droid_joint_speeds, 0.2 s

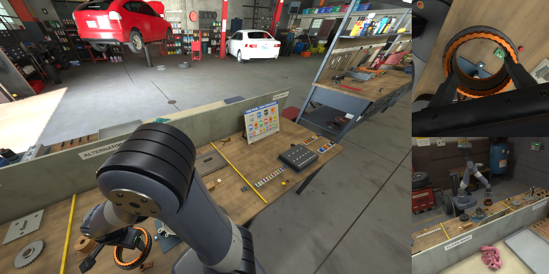R joints -52 27 108 0 44 92, 279 280 191, 0 0 -100, 64 77 0, 79. Torso joints 584. Base. Camera 15 112 821, 67 -39 -63, -50 -87 0

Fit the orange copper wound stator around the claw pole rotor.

[0.50, -0.50, 0.28, 0.00, 0.22, -0.50, 0.00, 0.000, 0.000, 0.000, 0.00]
